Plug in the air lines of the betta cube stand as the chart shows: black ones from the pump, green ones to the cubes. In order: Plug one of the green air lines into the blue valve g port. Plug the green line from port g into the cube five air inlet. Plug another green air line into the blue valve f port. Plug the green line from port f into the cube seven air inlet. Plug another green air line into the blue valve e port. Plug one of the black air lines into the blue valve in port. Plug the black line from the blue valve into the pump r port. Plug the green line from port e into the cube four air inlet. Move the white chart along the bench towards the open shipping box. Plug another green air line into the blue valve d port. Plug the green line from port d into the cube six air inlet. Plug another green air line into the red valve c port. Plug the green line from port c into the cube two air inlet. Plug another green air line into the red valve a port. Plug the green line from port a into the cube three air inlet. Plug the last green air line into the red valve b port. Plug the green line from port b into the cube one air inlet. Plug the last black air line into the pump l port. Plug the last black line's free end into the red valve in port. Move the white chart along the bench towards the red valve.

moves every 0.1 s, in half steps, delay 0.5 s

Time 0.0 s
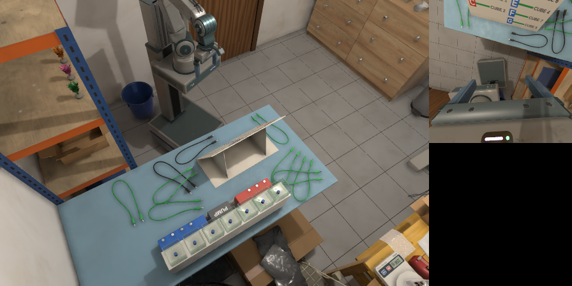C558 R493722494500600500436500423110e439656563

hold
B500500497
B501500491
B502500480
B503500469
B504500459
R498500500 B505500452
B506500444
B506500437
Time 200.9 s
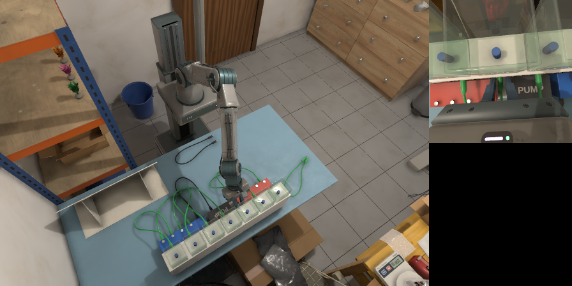C558 R532791353522591464415500448020e511693449

R534468576500466500500e487448540
R556476596500452500500
R582492602502446501500
R596506595502444501500
R609516588502444501500
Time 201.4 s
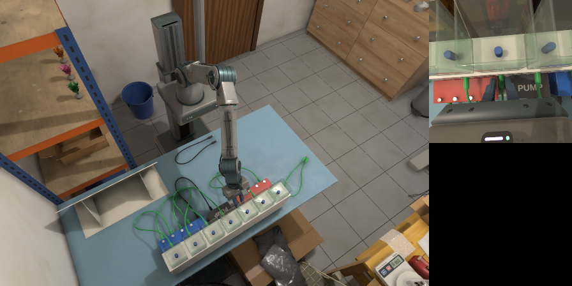C558 R532787357524591465417500444020e509688453

R614520582500444500500
R613522579500444500500e534520503
R612522576500446500500
R613522574500446500500
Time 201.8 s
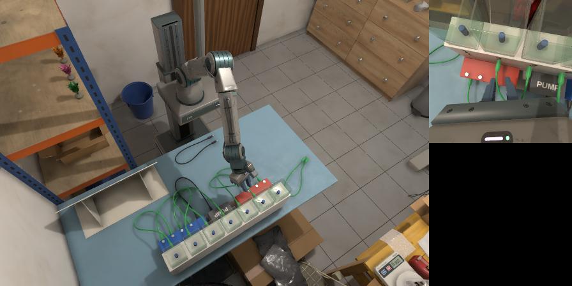C558 R546784376534591475441500419020e507680460

R612520572500446500500
R609522568502446501500
R609522568502446501500
R607522567500446500500
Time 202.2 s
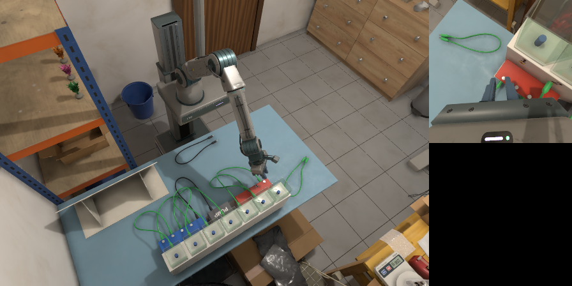C558 R569788393540591491478500402020e513683461

R606522566499446497500e562568501
R606522566501446498500
R601526562500448500500
R582534551500458500500
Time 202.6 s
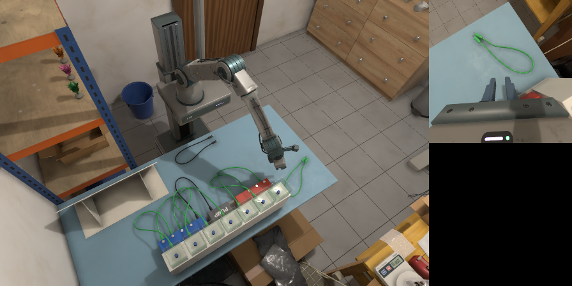C558 R593793408540591508518500402020e523693460

R558542537498470499500
R531540519499484497500
R513532506501494498500
R502518501
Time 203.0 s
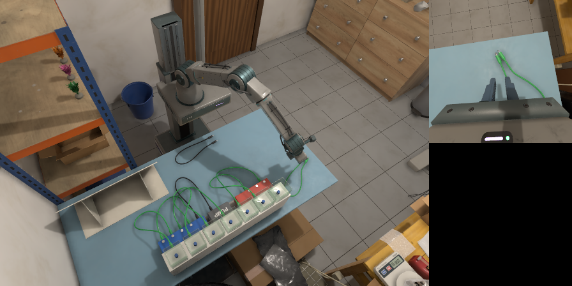C558 R616797422534591523555500416020e537709460

hold
R500500500
hold
R500500500
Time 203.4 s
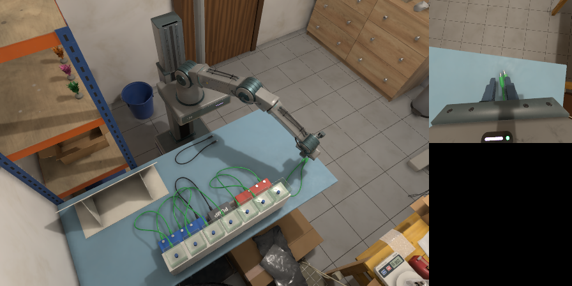C558 R626806429529591529570500429020e543723460

R499500502500500500496
R492506494500498500500
R482514482499494502500
R472524471497492501500
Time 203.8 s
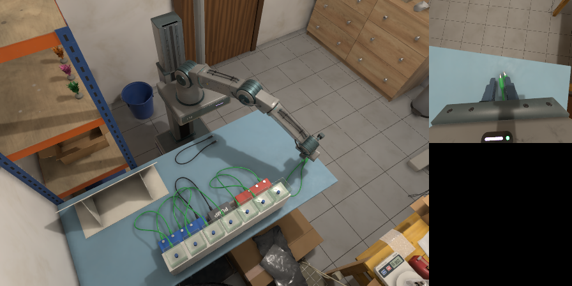C558 R626807428529591529570500429020e543723460

R466528466497490501500
R474530472
R485530484500496500500
R495524496
